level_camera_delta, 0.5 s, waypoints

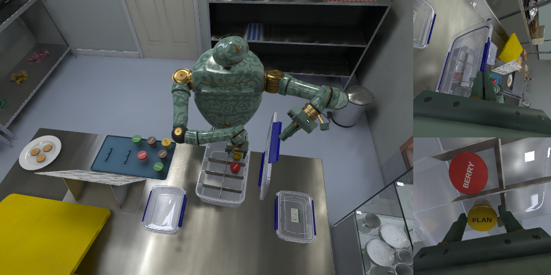R 92 1154 677, 0 100 -1, -98 0 20, 68. L 246 778 533, -69 64 -35, -71 -69 13, 2. Base. Camera 1204, -5 82 57, 100 7 0

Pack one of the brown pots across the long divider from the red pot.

R500435500 L500500500500500500498 B500500500
